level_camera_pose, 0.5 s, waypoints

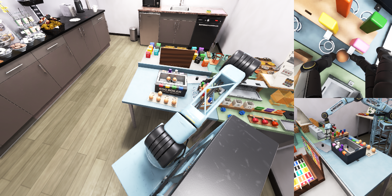R 626 763 742, -26 96 -5, -30 -4 95, 42, tips 0 -34 176, 30 105 171, 0 31 179, -30 105 171. Camera 1583, 0 77 64, 100 0 0
R657691435474596495470496595042t500500500i500500500m500500500r500500500

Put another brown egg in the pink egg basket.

R657682435476597496466496594042i500518487m500501500r500519486
